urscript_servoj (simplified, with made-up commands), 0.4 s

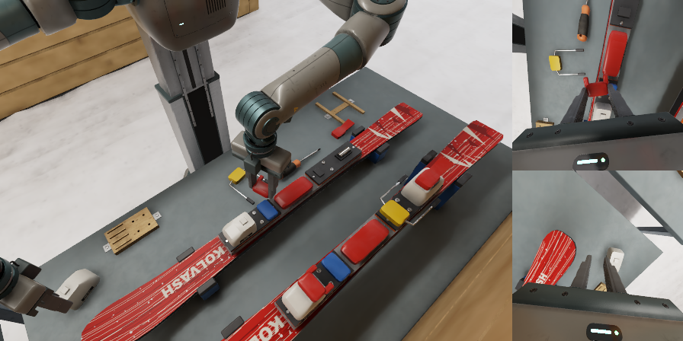R joints 78 85 -101 95 87 -68 -109, 448 -643 145, 0 0 -100, -87 -49 1, 29. L joints 82 0 -100 91 82 -80 21, 515 -123 166, -1 0 -100, 95 32 0, 48. Torso joints 892. Base. Camera 833 -361 801, -48 33 -81, 62 78 -4
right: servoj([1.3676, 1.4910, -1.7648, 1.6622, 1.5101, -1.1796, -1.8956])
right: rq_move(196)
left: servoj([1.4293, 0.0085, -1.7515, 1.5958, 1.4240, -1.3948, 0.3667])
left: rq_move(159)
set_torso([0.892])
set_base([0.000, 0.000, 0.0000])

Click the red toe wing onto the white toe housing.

right: servoj([1.3692, 1.4918, -1.7637, 1.6665, 1.5088, -1.1823, -1.8920])
left: servoj([1.4262, -0.2041, -1.7473, 1.2593, 1.4737, -1.3813, -0.0750])
left: rq_move(178)
set_base([0.000, 0.000, 0.0002])
